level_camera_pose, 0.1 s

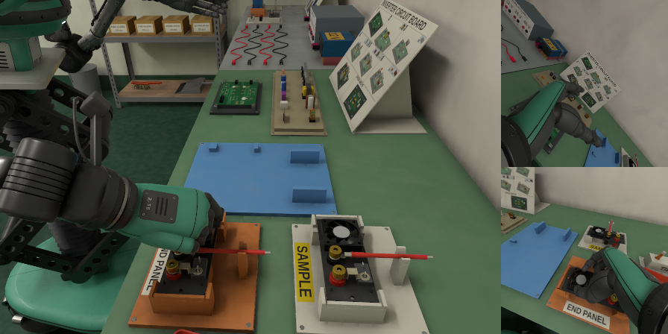R -89 341 367, 3 85 53, 100 0 -6, 21, tips 16 22 124, 16 72 125, 6 45 63, -11 43 56, -22 42 51. L -114 131 941, 64 21 -74, -73 -13 -67, 96, tips 15 12 123, 21 -106 124, 4 -106 125, -13 -107 122, -28 -104 102. Camera 399, -1 56 83, 100 3 0
R478585342503585553600500494021t500500500i500500500m500500500r500500500l500500500 L471533485564521426427487433096t500500500i500500500m500500500r500500500l500500500

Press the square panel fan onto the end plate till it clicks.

R477588342503585553600501494006t500510498i501491498
